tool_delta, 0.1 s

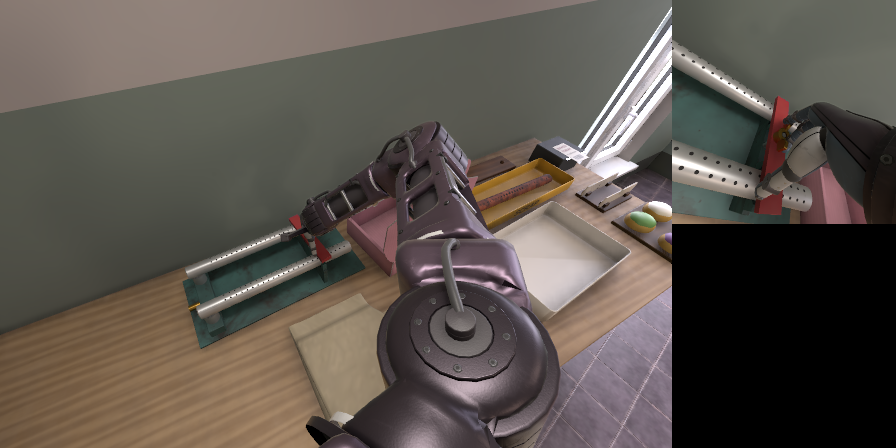R -71 637 528, 0 100 0, -27 0 96, 66, tips 13 -10 103, 20 89 104, 3 47 106, -12 107 94, -28 97 79. Base. Head -54 48. Camera 774, 0 74 67, 100 0 0

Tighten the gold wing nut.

R507500500500501520485t500500500i489508495m501487491r500500500l500500500 B500500500
